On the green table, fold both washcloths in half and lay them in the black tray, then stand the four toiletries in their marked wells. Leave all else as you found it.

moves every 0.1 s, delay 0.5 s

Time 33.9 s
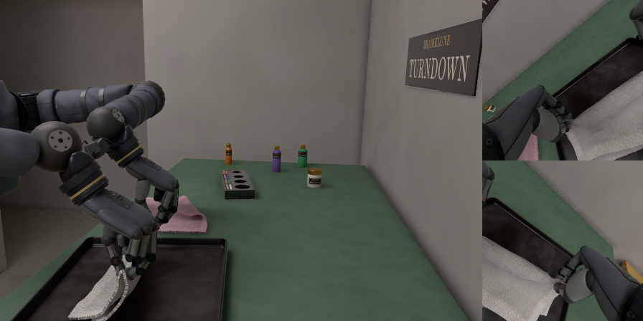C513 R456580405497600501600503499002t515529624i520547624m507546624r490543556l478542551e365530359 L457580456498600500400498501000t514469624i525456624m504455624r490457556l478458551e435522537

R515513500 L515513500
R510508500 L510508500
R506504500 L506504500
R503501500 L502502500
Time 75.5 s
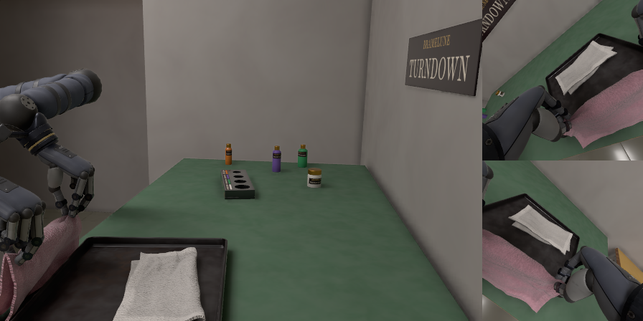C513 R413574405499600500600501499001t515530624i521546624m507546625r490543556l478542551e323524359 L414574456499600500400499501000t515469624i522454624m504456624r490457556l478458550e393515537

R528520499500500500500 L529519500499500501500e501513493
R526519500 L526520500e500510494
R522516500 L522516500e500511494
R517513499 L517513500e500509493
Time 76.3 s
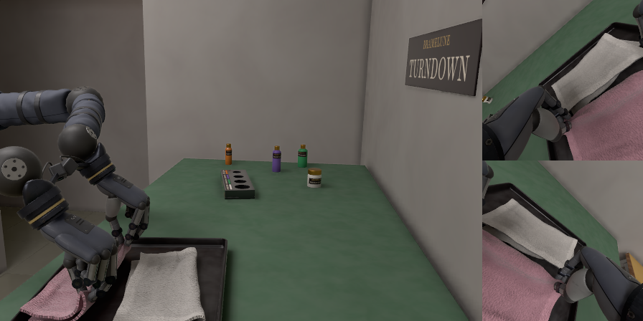C513 R440589405497600501600503499001t515530624i521546624m507546625r490543556l478542551e344531373 L441589456496600500400496501000t515469624i522454624m504456624r490457556l478458550e394527533

hold
hold
R500499500t503521493
Rt502515495i501496498m498497496r500499502l500499501 L500499501t501485495i500502499m501501498r500501502l500501501
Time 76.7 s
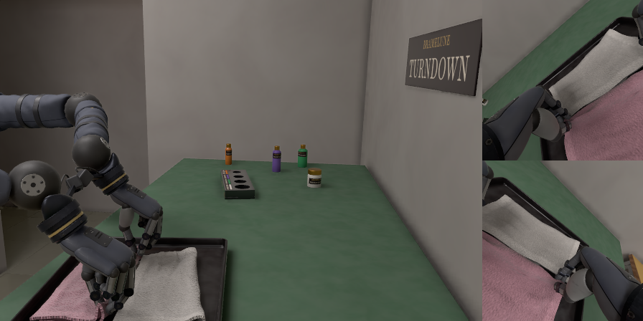C513 R446594405497600501600503499001t515530624i521546624m507546625r490543556l478542551e348533377 L446593456496600500400496501000t515469624i522454624m504456624r490457556l478458550e394530531

R500498500t501505499i502511502m500510500r500499504l500499503 L500498501t500496498i502489502m502488500r500502505l501501503
R500497500t500497500i502520501m501521501r500497507l501497506 L500497500t500503500i502481502m501480502r500504507l501502507
R500493500t500495501i501519501m500519501r500498507l501498507 L500493500t499506501i502479501m501480501r500502507l501501505
R499487500t499493501i501513500m499513500r500499505 L499487500i500484498
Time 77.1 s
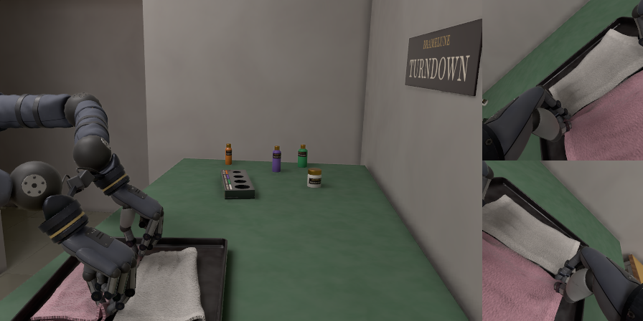C513 R446594405497600501600503499001t515530624i521546624m507546625r490543556l478542551e348534377 L446594456496600500400496501000t515469624i522454624m504456624r490457556l478458550e394530531

R499476500t500497500i500505500m499504500 L499477500i500493499m501495500r500499503l500500502
R500467500t500499500i500501500r500500502 L499468500t500501500i499499500r500500502
R500462501r500500501 L500461500l500500502
R500460501500500501500 L500460500e497478500
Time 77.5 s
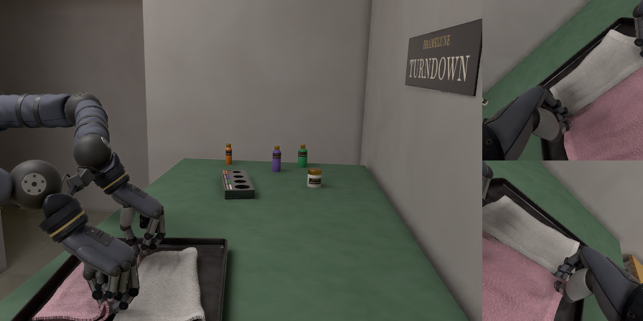C513 R446593405497600501600503499008t516532624i523556625m507556625r490541560l478540554e348533377 L447593456496600500400496501007t516467623i524446627m506445624r490459560l479460554e394530531

R500461500 L500461500
R500464500 L499465500l500501501
R500473500 L499473500
R500483501 L500482500
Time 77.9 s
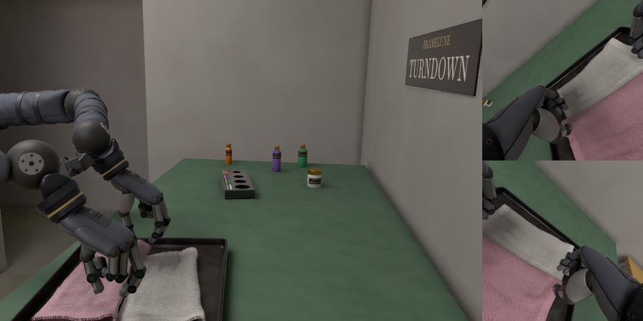C513 R446584404497600500600503499026t515526624i524568625m506568625r490540565l479539559e347529377 L446584456496600500400496501027t515474625i524432625m507432625r490460565l479460558e394525532

R500492500 L501492500
R500497500
hold
hold
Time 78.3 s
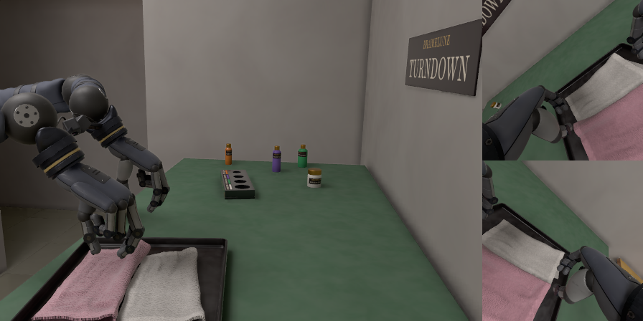C513 R446567405496600500600504499026t515526624i524568625m506568625r490540566l479539559e347522378 L446567456496600500400496501026t515474624i523433626m507432625r490460566l478461559e393517532

B499500503
B496500513
B492500527
R500499503 L499499503 B488500541
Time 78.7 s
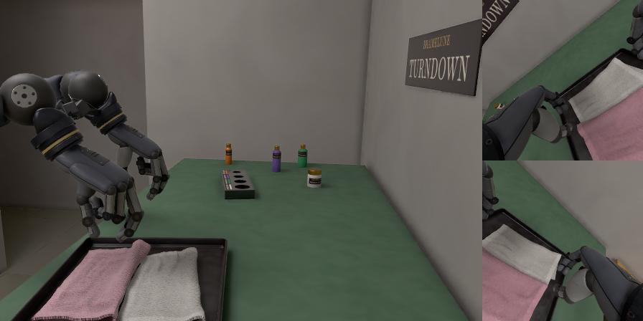C513 R446563405496600500600504499026t515526624i524568625m506568625r490540566l479539559e347520378 L446563456496600500400496501026t515474624i523433626m507432625r490460566l478461560e392515532

B485499553
R500499503 B482499562
L500499502 B480499568
R499500501 B479499571
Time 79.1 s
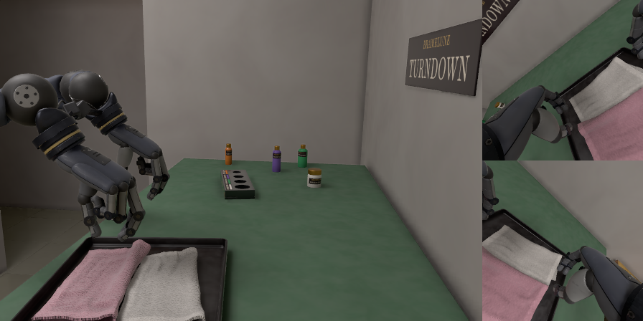C513 R446563407496600501600504500026t515526624i524568625m506568625r490540566l479539559e348520379 L446563458496600500400496500026t515474624i523433626m507432625r490460566l478461560e391515533

B479499573
B480499572
B481499568
B483499561
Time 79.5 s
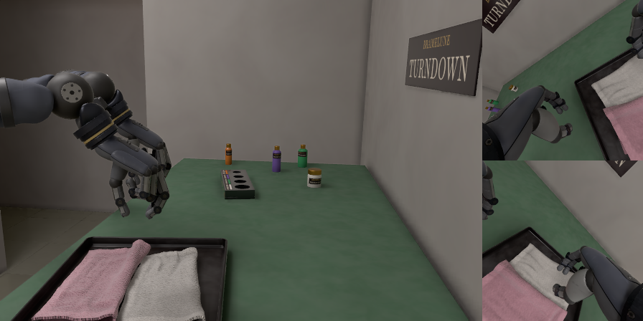C513 R452563435496600500599504516026t515526624i524568625m506568625r490540566l479539559e359520392 L443563486496600499401496484026t515474624i523433626m507432625r490460566l478461560e377515551

B485499551
R500499498 L500500498 B489499539
R501500498 B493499525
R502501497 L501501498 B497500511
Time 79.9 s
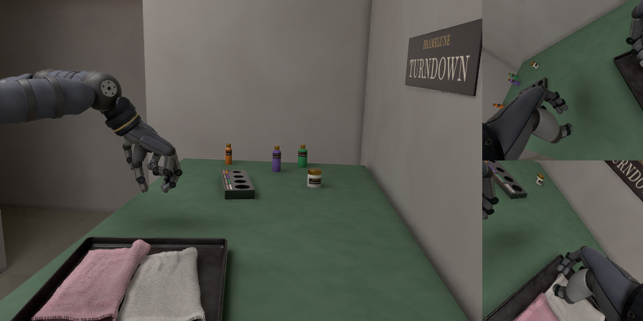C513 R451563474496600499593504537026t515526624i524568625m506568625r490540566l479539559e370520412 L432563522497600498407496464026t515474624i523433626m507432625r490460566l478461560e353515571

R502502497 L502501497 B503500504
B509500504
B516500509
B522500514
